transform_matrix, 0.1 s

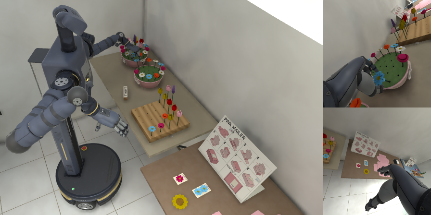R 329 -460 496, 0 0 -100, 100 0 0, 96, tips 15 -12 123, 21 106 124, 4 106 125, -13 107 122, -28 104 102. L 355 599 133, 24 -14 -96, -91 32 -27, 27, tips 13 -17 124, 15 -73 125, 6 -45 62, -11 -43 56, -22 -42 51. Base. Camera 486 -1147 1321, 4 71 -70, 100 0 7
right matrix: 0.000 1.000 0.000 0.329 1.000 0.000 0.000 -0.460 0.000 0.000 -1.000 0.496; gripper: 0.096; thumb: 0.015 -0.012 0.123; index: 0.021 0.106 0.124; middle: 0.004 0.106 0.125; ring: -0.013 0.107 0.122; little: -0.028 0.104 0.102
left matrix: -0.350 -0.906 0.240 0.355 -0.936 0.323 -0.143 0.599 0.051 -0.275 -0.960 0.133; gripper: 0.027; thumb: 0.013 -0.017 0.124; index: 0.015 -0.073 0.125; middle: 0.006 -0.045 0.062; ring: -0.011 -0.043 0.056; little: -0.022 -0.042 0.051
base: 0.000 0.000 0.000

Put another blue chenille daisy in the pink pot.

right matrix: 0.000 1.000 0.000 0.329 1.000 0.000 -0.001 -0.460 -0.001 0.000 -1.000 0.496
left matrix: -0.349 -0.906 0.240 0.358 -0.936 0.323 -0.142 0.597 0.051 -0.274 -0.960 0.119; gripper: 0.012; thumb: 0.014 -0.028 0.123; index: 0.016 -0.062 0.123; ring: -0.010 -0.043 0.056; little: -0.021 -0.041 0.052
